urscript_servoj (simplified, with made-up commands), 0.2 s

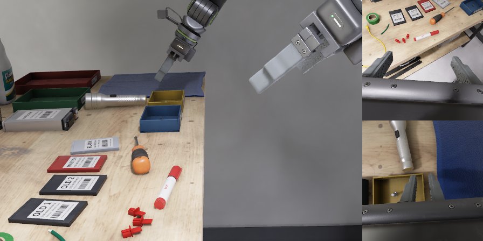R joints -42 74 100 -158 34 81, 276 -671 74, 41 -42 -81, -71 -71 0, 22. L joints 41 -1 81 49 -94 126, 617 -4 229, 14 -75 -65, -98 -18 0, 110. Torso joints 890. Camera 1096 346 356, -63 -72 -30, -74 67 -5
right: servoj([-0.7402, 1.2883, 1.7461, -2.7502, 0.5993, 1.4199])
right: rq_move(204)
left: servoj([0.7158, -0.0120, 1.4052, 0.8493, -1.6449, 2.1979])
left: rq_move(1)
set_torso([0.890])

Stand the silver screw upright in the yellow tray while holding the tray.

right: servoj([-0.8494, 1.4431, 1.8053, -2.8118, 0.5620, 1.6499])
right: rq_move(111)
